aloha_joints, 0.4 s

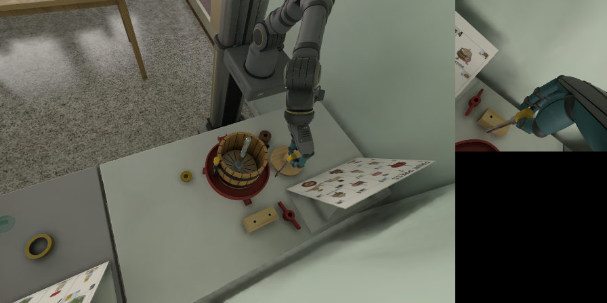R joints -4 28 -43 80 44 50 -44, 559 -207 353, 0 -1 -100, 99 -13 0, 10, tips 12 26 104, 21 47 106, 5 50 105. Torso joints 575. Base. Camera 693 -522 832, -39 28 -88, 40 91 11
[-0.062, 0.491, -0.758, 1.393, 0.773, 0.866, -0.768, 0.12, 0.012, 0.026, 0.104, 0.021, 0.047, 0.106, 0.005, 0.050, 0.105, 0.575, 0.000, 0.000, 0.000]

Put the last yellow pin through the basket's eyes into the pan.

[-0.174, 0.084, -0.797, 1.651, 0.542, 0.959, -0.863, 0.00, 0.014, 0.039, 0.101, 0.019, 0.040, 0.103, 0.005, 0.045, 0.103, 0.575, 0.000, 0.000, 0.000]
